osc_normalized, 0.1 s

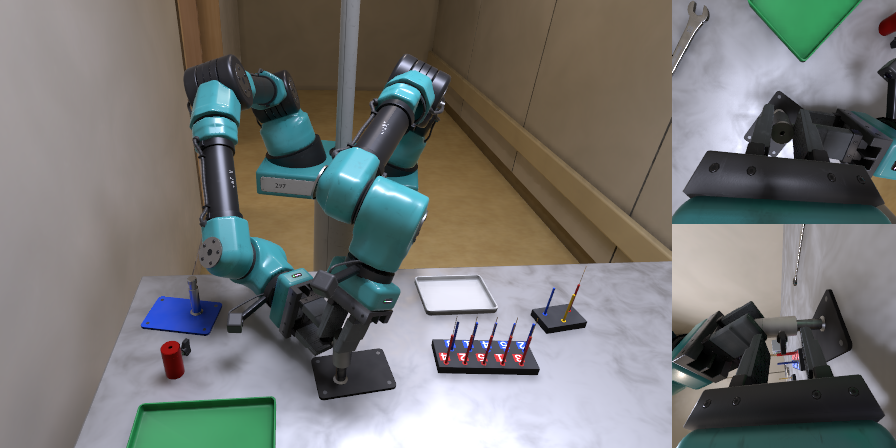R 855 73 66, 67 73 -11, 4 -19 -98, 40. L 893 99 103, 33 -31 -89, -68 -74 0, 27. Camera 1372 140 589, -84 -9 -53, -13 99 4

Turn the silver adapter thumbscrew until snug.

[0.000, 0.000, 0.000, -0.203, -0.226, 0.031, 0.15, 0.000, 0.000, 0.000, 0.000, 0.000, 0.000, 1.00]
